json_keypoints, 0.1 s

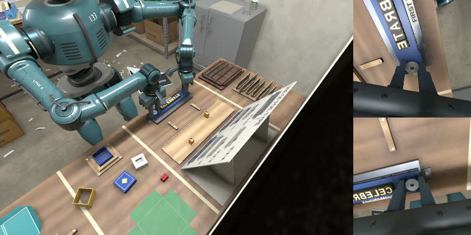R 388 86 895, 0 0 -100, -2 -100 0, 25. L 388 289 894, 0 0 -100, -84 54 0, 24. Base. Camera 855 -267 1534, -44 47 -76, 73 69 0
{"right": {"points": [388.8, 86.0, 1015.3, 388.7, 108.0, 895.2, 388.0, 63.2, 895.3]}, "left": {"points": [388.1, 289.3, 1014.1, 369.9, 301.1, 894.1, 406.4, 277.4, 894.1]}, "base": [0.0, 0.0, 0.000]}

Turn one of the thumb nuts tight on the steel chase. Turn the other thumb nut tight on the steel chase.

{"right": {"points": [387.6, 86.4, 1015.3, 387.5, 116.3, 895.2, 386.6, 56.0, 895.3]}, "left": {"points": [387.7, 290.2, 1014.1, 365.3, 304.7, 894.1, 410.2, 275.6, 894.1]}, "base": [-0.2, 0.0, 0.000]}
